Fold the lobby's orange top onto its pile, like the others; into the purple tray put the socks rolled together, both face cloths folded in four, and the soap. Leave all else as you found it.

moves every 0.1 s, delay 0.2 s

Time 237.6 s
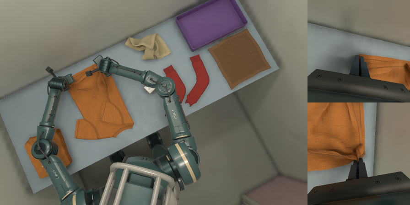C583 R429804341469591529438458566003e513742295 L379811321484593533589500545004e384746229

R489506496503488499500 L500502500
R489507496503487499500
R490507497502487500500 L500502499
R491507497502488500500
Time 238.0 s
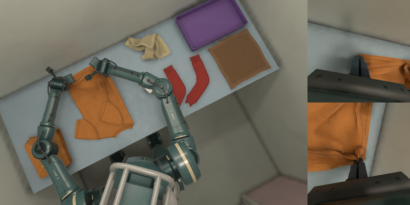C583 R424806339465590526426456551003e509744294 L379811321484593533589500545004e384747229

R493507498503489500500 L500501500
R494508498503490499500 L500501500
R495506498502492499500
R497504499501494500500 L500501500
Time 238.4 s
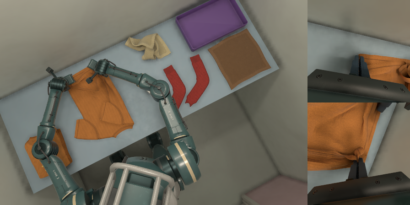C583 R420810338461589523418455536003e507747292 L379812321484593533589500545004e384747229

hold
R500501500500499500500
R500500500
hold
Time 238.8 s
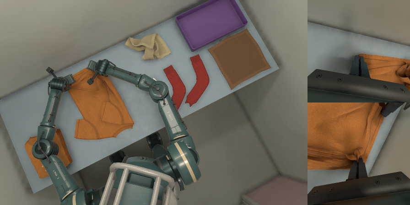C583 R420811338460589522416455531003e506748292 L379812321484593533589500545004e384747229

R500500500500500500533
hold
hold
hold
hold
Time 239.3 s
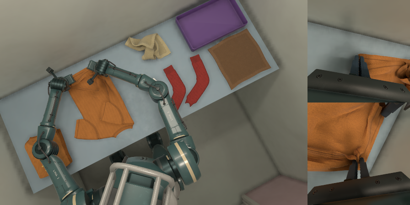C583 R420811338460589522416455531018e506748292 L379812321484593533589500545004e384747229

hold
hold
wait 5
R499489503500501500500
R498478504499503500500e497485502
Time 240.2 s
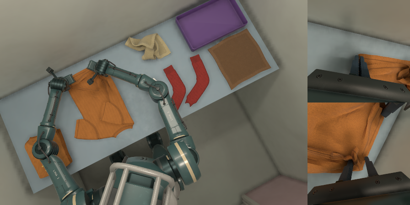C583 R420811338460589522416455531036e506748292 L379812321484593533589500545004e384747229

R500471496496508500500
R503470486493513499500
R505475480492516499500
R506483476492517500500
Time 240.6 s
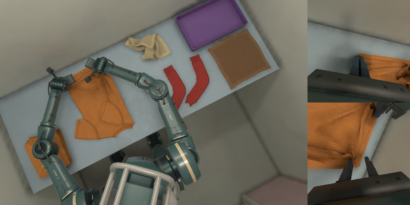C583 R419801337462590522419456540036e507740293 L379812321484593533589500545004e384747229

R505489471491516500500
R505492466491516500500
R504493462491516500500e506490502 Le500501500
R504494460491516500500e505490502 Le500497501
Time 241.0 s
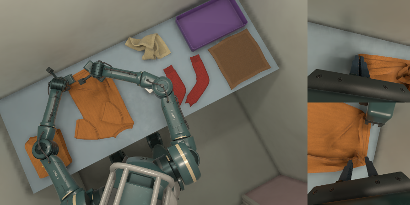C583 R421794326467593519432463563036e511736295 L379812321484593533589500545004e384747229

R502495457491516500500e502493501
R501497455491516500500e499496500
R499498454491516500500e496498499
R498498455491516501500e494498498
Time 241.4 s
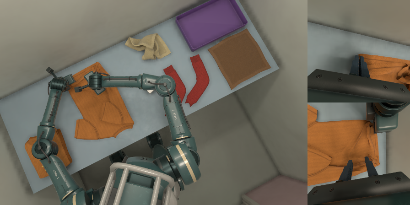C583 R423792308471594514450472582036e512733295 L379812321484593533589500545004e384746229

R496500454491516502500e492500498
R494501454491516503500e490502496
R491504450492516504500e486504496
R488506448492516504500e482507493
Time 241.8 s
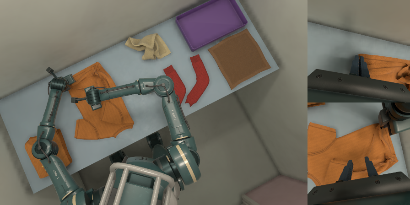C583 R421791288471595509472482594036e509733294 L379812321484593533589500545004e384746229

R484508448492517505500e476508490
R482511450492517505500
R479512454492516505500
R477514459493515504500
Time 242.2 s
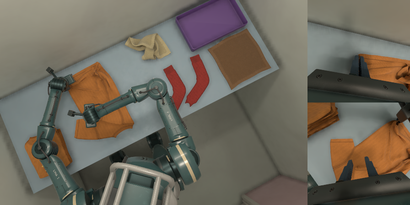C583 R415795266467594507497492600036e499736290 L379812321484593533589500545004e384746229

R476518467496509503500
R477521474498503501500
R481519482
R486515488
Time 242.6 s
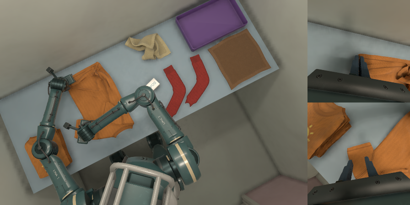C583 R405802249463593506514499599036e487743282 L379812321484593533589500545004e384747229

R493509494
R498503498500500501500
hold
hold
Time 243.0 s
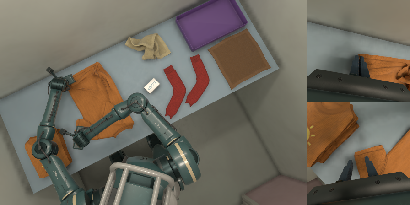C583 R400807245463593505514500599036e484746279 L379812321484593533589500545004e384746229

R499503502e499497500
R498506504
R497509505
R497512505
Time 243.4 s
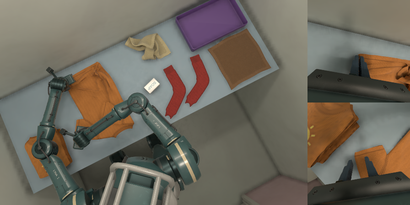C583 R399808246463593506515500599036e484745279 L379812321484593533589500545004e384747229

R497512506
R497510506
R497508504
R498506502
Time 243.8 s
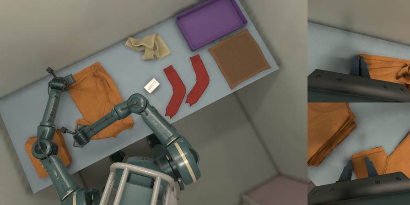C583 R398813248463593506515500599036e484748278 L379812321484593533589500545004e384747229

hold
R500500501
hold
hold
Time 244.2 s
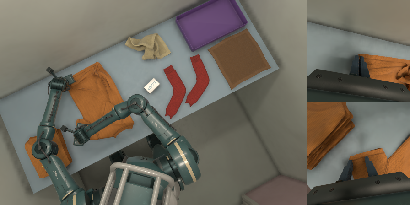C583 R398815249463593505515500599036e483749278 L379812321484593533589500545004e384747229

hold
R500501500
R499502500
R499503500
R499503500
R499503500
hold
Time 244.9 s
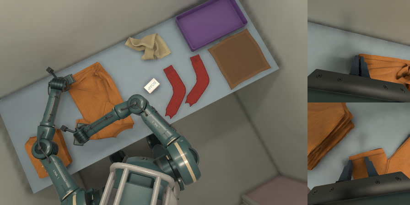C583 R397816249463593506515500599036e483750277 L379812321484593533589500545004e384747229

hold
R500503500500500500497
hold
R500503500499500499497
hold
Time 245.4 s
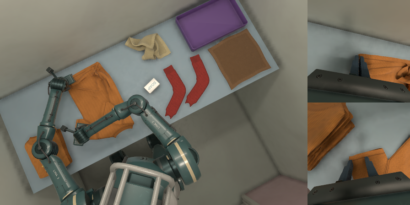C583 R397816249462592506515500599034e483750277 L379812321484593533589500545004e384747229

R500503500500500500497 L500500500
hold
R500503500500500500497
hold
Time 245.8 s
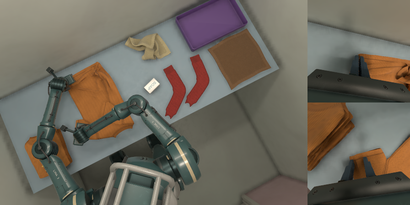C583 R397816249463593506515500599028e483750277 L379812321484593533589500545004e384747229

R500503500500500499497
hold
R500503500499500500497
hold
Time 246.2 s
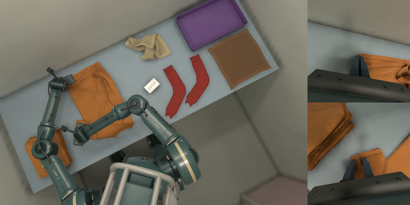C583 R397816249463593506515499599023e483750277 L379812321484593533589500545004e384747229

R500503500500500500497
hold
R500503500500500499497
hold
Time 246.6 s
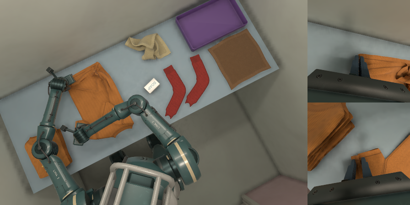C583 R397816249462593506515500599017e483750277 L379812321484593533589500545004e384747229

R500503500500500500497
hold
R501504500500500500497
hold
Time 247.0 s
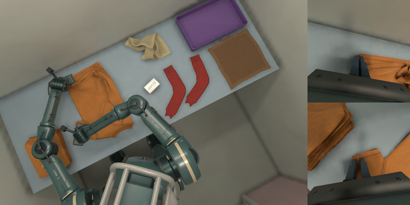C583 R397816249463593506515500599012e483750277 L379812321484593533589500545004e384747229

R501504500499500499497
hold
hold
hold
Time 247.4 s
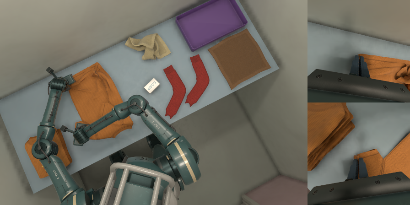C583 R397816249463593505514500599005e483750277 L379812321484593533589500545004e384747229

R500503500500500500497
hold
hold
R500504501500500499507
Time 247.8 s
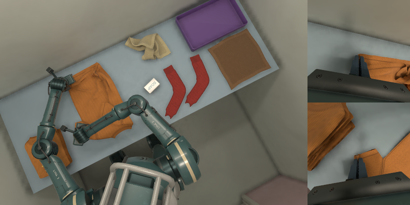C583 R397816249462593505514500599004e483750277 L379812321484593533589500545004e384747229

hold
R501503500
hold
R500504501
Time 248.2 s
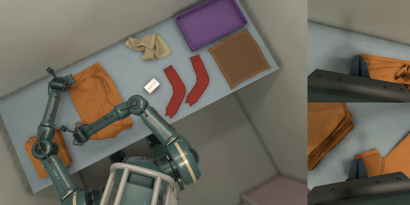C583 R397816249463593505514500599004e483750277 L379812321484593533589500545004e384747229

hold
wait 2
R503498502500499501504 L501499501
R506492503 L502496501501500501500
R508485505500498502500 L503493502501500503500
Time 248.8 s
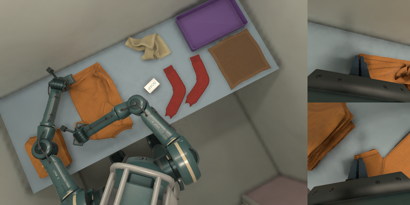C583 R397815249462593505514500599004e484750278 L379812321484593533589500545004e384747229

R510480506500497503500 L503492502501501503500
R513479507500496504500 L505492503501501503500
R515480508500496503500 L505492502500500503500
R516480509500497503500 L506492503500500503500
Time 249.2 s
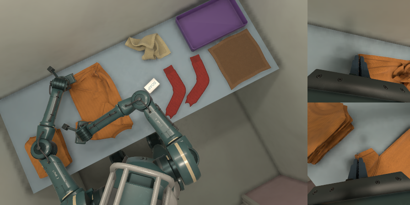C583 R402808252458591504510500600004e490746283 L380809322480592534590503544004e384745229

R517482509500497503500e523490515 L506493504501500503500
R518484510500497503500e523489514 L507494504501500503500
R518486511499497503500 L507495504501500503500
R519488511499496503500 L507496504501500503500
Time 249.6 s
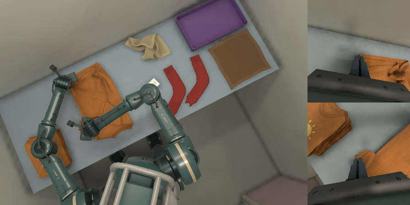C583 R409800256454589502505501600004e499742290 L383805323476591535589507544004e385743231

R520489511500496503500 L507496504500501503500
R521492512500497503500 L508497504500501503500
R522494512500497504500 L508498504501500503500
R522497512500497504500 L508499505501500503500
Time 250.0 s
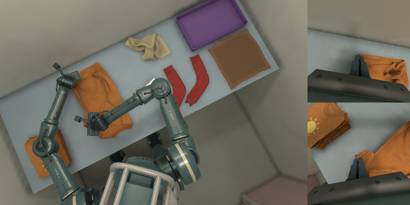C583 R418795260449586498500502600004e511740295 L386804325472589536589510544004e388742233

R522499512500497503500 L508499505501500503500
R522501512500496503500e530500504 L508500504501500503500
R521503512500496503500e530499503 L508502504501500503500
R521506511500497503500 L508503504501500503500
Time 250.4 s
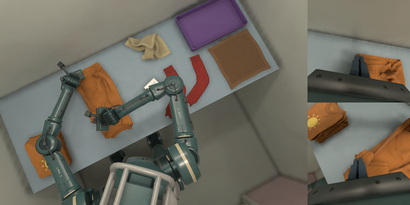C583 R428794265445583496495501600004e526741297 L390804327468587537589514544004e390742235

R520509511500497503500 L507504504500500503500
R519510511500496503500 L507504504500501503500
R519511511500496503500 L507505504501501503500
R518514509499497503500 L507506504501500503500
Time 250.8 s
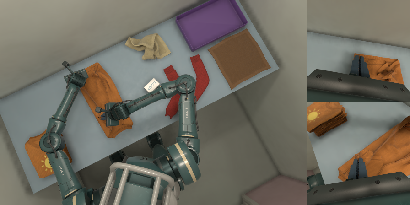C583 R436797270441581493489501599004e538742297 L393805329465586538588517544004e394743237

R516515509500497503500 L506506504501500503500
R515516508500497503500 L505507503501500503500
R514517507500497503500 L505507503501500503500
R512517507500497503500 L504507502500500503500
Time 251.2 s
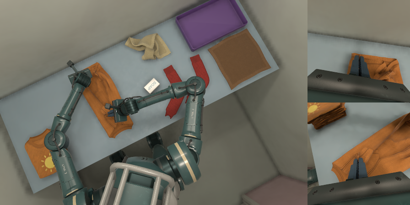C583 R444803274438578490484501599004e549746296 L396808330461583539588521544004e398745238

R509515506500497503500 L504506502500501503500
R506512503500498502500 L503505501
R504509502500499501500 L501504501501500501500
hold
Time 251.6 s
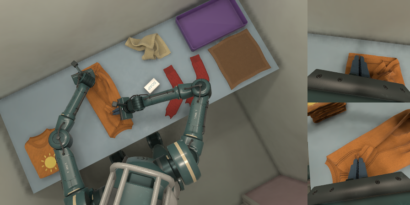C583 R448810276435575487481500598004e554748294 L398810331458582540587524543004e401746239

R501501501
hold
R500500500
hold
hold
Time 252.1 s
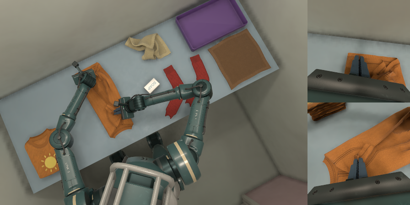C583 R449811277435575487480500598004e555749294 L398811331458581540587524544004e401747239

R500500500500499500533 L500500500500500500532
hold
hold
hold
hold
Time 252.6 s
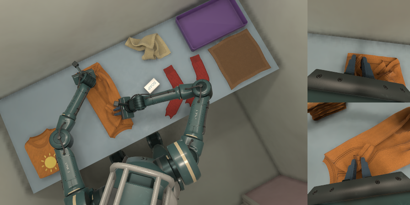C583 R449811277435575486479500598024e555749294 L398811331458581540587524544028e401747239

hold
hold
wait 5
R502497501 L503489502499500498500e501491502
R505493502 L504478504499500496500e499485502
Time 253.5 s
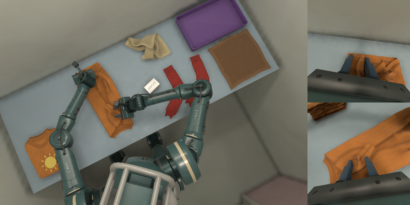C583 R449811277435575486479500598037e555749294 L398811331458581540587524544036e401747239

R507490503500501501500 L504473498498504492500
R508489504500500500500 L502475489497508489500
R509488504501499498500 L500477479497511488500
R510490503501498496500e504487500 L501481471497512488500
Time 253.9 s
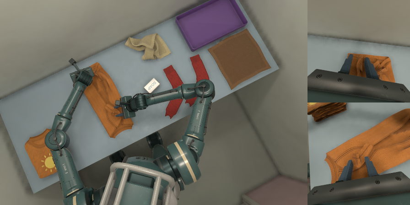C583 R451807278434574486480500598037e558746293 L399801330469586540591516538036e395740237

R510491501501497495500e503486501 L503486469497512489500
R510491500501497495500 L506491469496512491500
R510492499501497495500 L509495470496514494500
R510492499502497495500 L511495470497516497500
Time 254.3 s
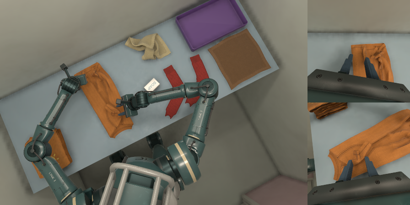C583 R456803278440579485476500597037e560741293 L401794317490591540598502520036e379737226

R509495498502497495500 L512497468497517500500e481495479
R508497497501497495500 L513498468497517500500
R506499496501498495500 L514498467497516500500
R505499496502498495500 L514498466497516500500
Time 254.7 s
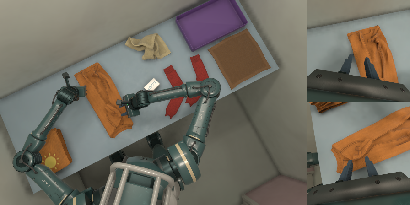C583 R460800277447583484472500596037e561739293 L406792304501593538600501495036e370736217

R505501495502497495500 L515499465496516500500
R505501495502497495500 L515499466496517500500
R506501494502497495500 L516499467497517500500e491497485
R506501494502497496500 L516499468497516500500e491496485
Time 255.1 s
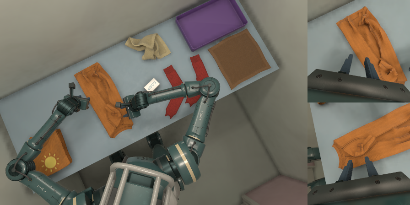C583 R462800275453587485468500595037e559737294 L412791289509594532596501471036e365736209

R505502494502498496500 L516500469497516500500e494497489
R505502494501498495500 L516501470497517501500
R505501494502497495500 L517502472498517501500
R505501493502497495500 L519503473498516501500
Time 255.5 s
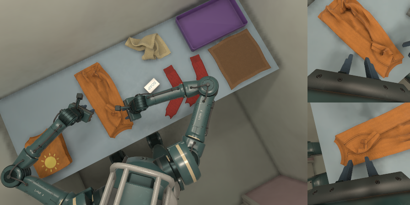C583 R464801273460590485465500594037e557735295 L419791276515595526585500448036e362734204

R505501493502497495500 L520504474498516501500
R505501494502498495500 L520506475498516501500
R504502494502498496500 L520507476498516502500
R504504494502498496500 L521508477498517502500
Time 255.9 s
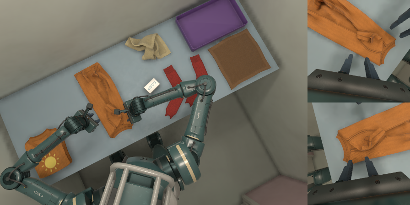C583 R466801270467594487461500592037e554734295 L427793264519596519570501429036e361735203

R503507493502497495500 L520510477498517501500e503501506
R502508493502497495500 L518512479498516501500
R501509493502498496500 L516516482498511501500
R502509494502499496500 L513520484499507501500
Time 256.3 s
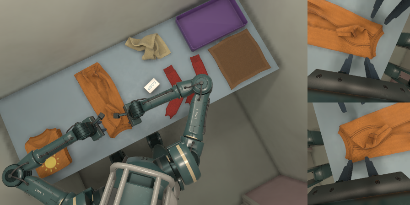C583 R467804267475596488457500590037e550733296 L436797254520597512550500414036e363736206

R501508495501499497500 L510521488
R501505496501499498500 L507519492
R501503498 L503512496
hold
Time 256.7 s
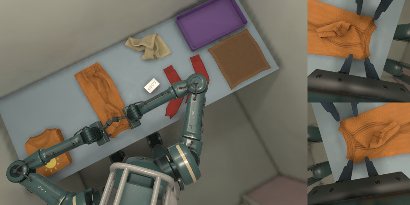C583 R468807265479597490456500590037e546734297 L441806249520598510545500411036e364741208

hold
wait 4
L499500500
hold
hold
